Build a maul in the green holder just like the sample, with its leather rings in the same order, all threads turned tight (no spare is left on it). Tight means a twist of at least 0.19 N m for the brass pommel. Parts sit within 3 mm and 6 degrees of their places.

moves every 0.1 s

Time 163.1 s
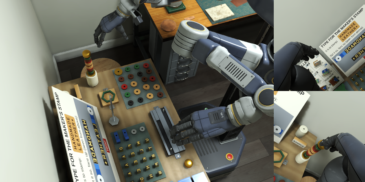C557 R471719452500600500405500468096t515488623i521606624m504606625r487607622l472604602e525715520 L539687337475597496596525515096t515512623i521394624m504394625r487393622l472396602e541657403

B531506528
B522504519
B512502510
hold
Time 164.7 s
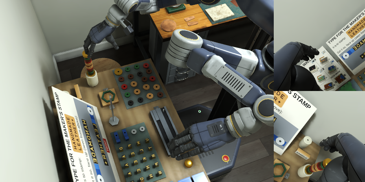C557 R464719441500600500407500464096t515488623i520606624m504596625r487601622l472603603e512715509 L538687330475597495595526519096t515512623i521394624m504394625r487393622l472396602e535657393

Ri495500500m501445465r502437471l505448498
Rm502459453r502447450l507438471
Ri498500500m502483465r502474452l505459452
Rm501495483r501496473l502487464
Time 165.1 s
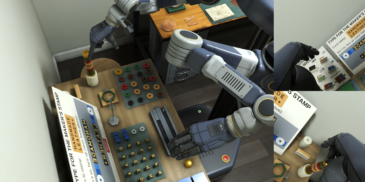C557 R464719441500600500407500464071t515488623i516605624m506544577r490540572l479537569e512715509 L538687330475597495595526519096t515512623i521394624m504394625r487393622l472396602e535657393

Rl500500483
hold
R501507496499498499500t500508501i500492501r500500499l501501497
R500521488496495498500t500512501i500489501
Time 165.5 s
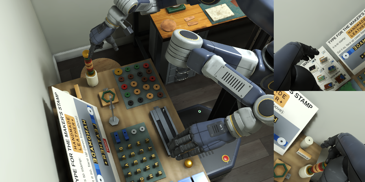C557 R464722440501600498408501462064t515492624i515600625m506543575r490540567l479539560e512716509 L538687330475597495595526519096t515512623i521394624m504394625r487393622l472396602e535657393

R500534481493493496500t500513501i500487501
R500543477492491495500t500513500i500487500
R499547474491489495500t500513500i500487500
R499548473491489495500t500506500i500494500m500500499r500500499l500500499e516519493
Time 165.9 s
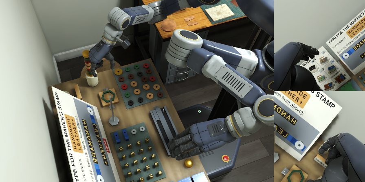C557 R464741429511599487414503448039t515509624i516583625m506543575r490540566l479539560e520726506 L538687330475597495595526519096t515512623i521394624m504394625r487393622l472396602e535657393

R499548474491490495500t501517499i501484499m500500497r500500497l500500498e513515492
R499548474490490494500t500502500i500497500m500500499r500500499l500500499e510513490
R500549473490489494500t500513499i500487499m500500499r500500499l500500499e507510487
R499548473491489495500t499495500i499506500m500500502r500500502l500500501e503506485
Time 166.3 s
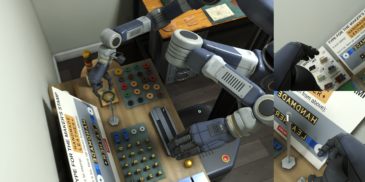C557 R464762417523595477424503435024t515519624i516573625m506543573r490540565l479539559e524732502 L538687330475597495595526519096t515512623i521394624m504394625r487393622l472396602e535657393

R501546474491490496500e500504483
R505542476492492496500m500500501r500500501
R509536478494495497500
R513530481
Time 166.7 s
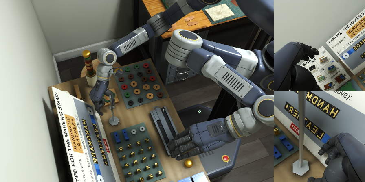C557 R466780407531590471432501427034t515512624i515581625m506543574r490540566l479539560e524733495 L538687330475597495595526519096t515512623i521394624m504394625r487393622l472396602e535657393

R515525483
R515521485500500501500
R512514489
hold
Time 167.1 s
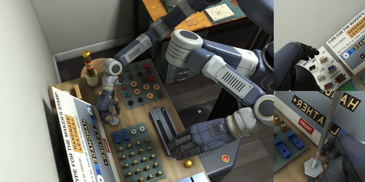C557 R472788401531591471432500427034t515512624i515581625m506543574r490540566l479539560e527736491 L538687330475597495595526519096t515512623i521394624m504394625r487393622l472396602e535657393

hold
R501499501
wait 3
R502498500
hold
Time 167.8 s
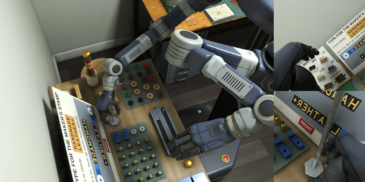C557 R472788401531591471432500427034t515512624i515581625m506543574r490540566l479539560e528736491 L538687330475597495595526519096t515512623i521394624m504394625r487393622l472396602e535657393

hold
hold
R502505498
R503510497
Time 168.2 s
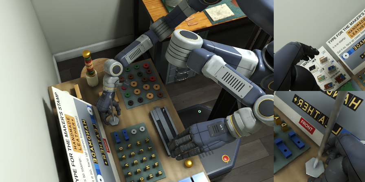C557 R472790400531591471432500427034t515512624i515581625m506543574r490540566l479539560e528736491 L538687330475597495595526519096t515512623i521394624m504394625r487393622l472396602e535657393

R503511498
R502510499500501500500
hold
R501501501
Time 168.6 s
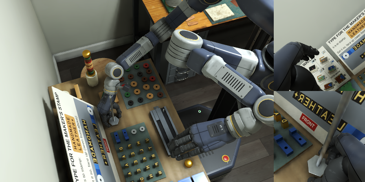C557 R473793400531591471431500427034t515512624i515581625m506543574r490540566l479539560e528737489 L538687330475597495595526519096t515512623i521394624m504394625r487393622l472396602e535657393

hold
Rt500506500i500495500
hold
hold
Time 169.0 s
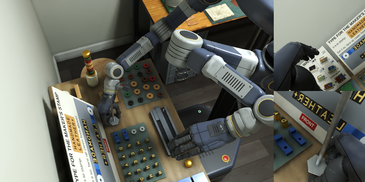C557 R473793400531591471431500427028t515517624i515577625m506543574r490540566l479539560e529737490 L538687330475597495595526519096t515512623i521394624m504394625r487393622l472396602e535657393

R501499500t500504500i500496500
Rt500503500i500496500
Rt500503500i500501500
Rt501504500i501496500
Rt501512498i501488498m500500497r500501498l500500498
Rt502519496i502480496r500500497l501500497
Rt502520495i502480495m500500497r500500497
Rt502522495i503478495m500500497r500500497l501501497
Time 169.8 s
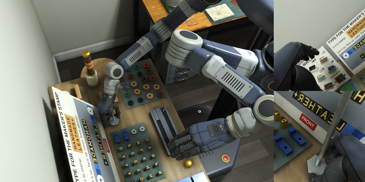C557 R473793400531591471431500427023t515520624i515574625m506543571r490540563l479539557e528737490 L538687330475597495595526519096t515512623i521394624m504394625r487393622l472396602e535657393

Rm500500497r500500497
Rm500500497r500500497l500500498
Ri502479495m500500497r500500497l500500498
hold
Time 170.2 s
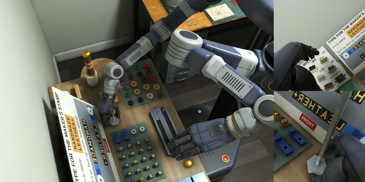C557 R473793400531591471431500428023t515520624i516573625m506543567r490540559l479540554e529737490 L538687330475597495595526519096t515512623i521394624m504394625r487393622l472396602e535657393

R501496500m500500497r500501497l500501498
R501491501
R500486505500503500500
R499486511500509500500m500501498r499501499l500501499e507503511
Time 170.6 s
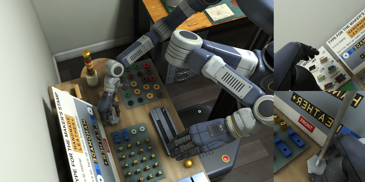C557 R472789401530591470429500430023t515520624i516574625m506543564r490541557l478541552e529737491 L538687330475597495595526519096t515512623i521394624m504394625r487393622l472396602e535657393

R498487516500514500500
R498487520499517500500
R497488522500519500500m500501499r500501499l500500499
R497490523500519500500
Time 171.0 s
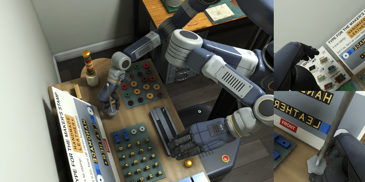C557 R470785410520591463413500451024t515520624i516574625m506545563r490542556l478542551e538742496 L538687330475597495595526519096t515512623i521394624m504394625r487393622l472396602e535657393

R497490522500519500500
R497490522500519500500
R497490522500519500500
R497491522501519500500
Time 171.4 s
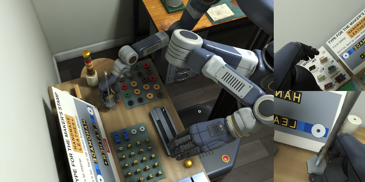C557 R468781419509590458402500479024t515520624i516574625m506545562r490542556l478542551e550746495 L538687330475597495595526519096t515512623i521394624m504394625r487393622l472396602e535657393

R497493522501518500500
R497496521500518500500
R498500520500519500500
R498504518500519500500
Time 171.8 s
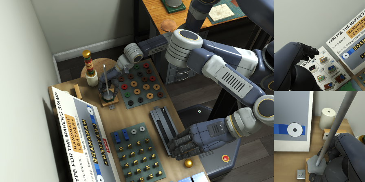C557 R466780429497590457400500507024t515520624i516574625m506545562r490542556l478542551e558748492 L538687330475597495595526519096t515512623i521394624m504394625r487393622l472396602e535657393

R499508514500514500500
R499510509
R500509504501501500500
hold
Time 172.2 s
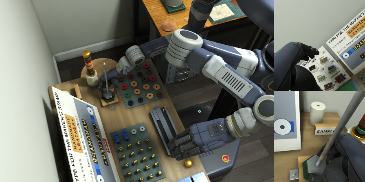C557 R465785432493591458401500516024t515520624i516574625m506545562r490542556l478542551e561749491 L538687330475597495595526519096t515512623i521394624m504394625r487393622l472396602e535657393

R501500500
hold
hold
R501501500502501498500
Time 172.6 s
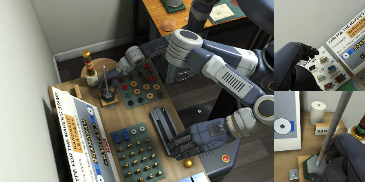C557 R465785432494591459401501516024t515520624i516574625m506545562r490542556l478542551e561749491 L538687330475597495595526519096t515512623i521394624m504394625r487393622l472396602e535657393

R500503499503502497500
R500503499503501498500
R500503500
R501503501
